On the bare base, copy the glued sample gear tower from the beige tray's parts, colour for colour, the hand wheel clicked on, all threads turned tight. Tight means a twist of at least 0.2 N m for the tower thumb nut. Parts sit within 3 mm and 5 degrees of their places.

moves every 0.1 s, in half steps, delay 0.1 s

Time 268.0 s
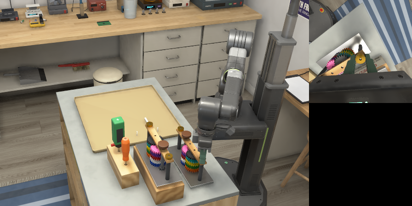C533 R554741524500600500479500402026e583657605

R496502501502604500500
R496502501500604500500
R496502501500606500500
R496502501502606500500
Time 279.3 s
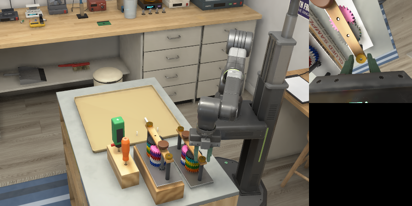C533 R553741524500600500600500500036e583658605

R498502500500432500500
R498500500500416500500
R498500500500406500500
R498502500500400500500
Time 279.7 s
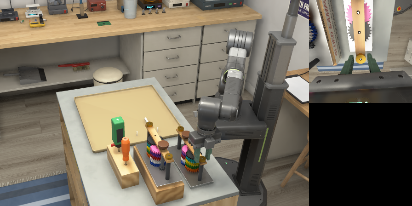C533 R554741524500600500588500548036e583658605

R496502501500398500500
R496502501500398498500
R498502500500398498500
R498502500500398500500
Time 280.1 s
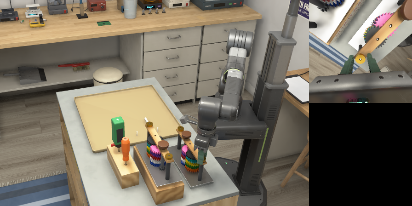C533 R554741524500600500529500596036e583657605

R498502500500398500500
R498502500500398500500
R498502499500398500500
R498500499500398500500
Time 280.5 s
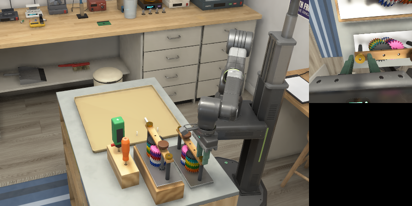C533 R554741524500600500453500589036e583657605

R496500501500398500500
R496502501500400500500
R498502500500400500500
R498502500500398500500
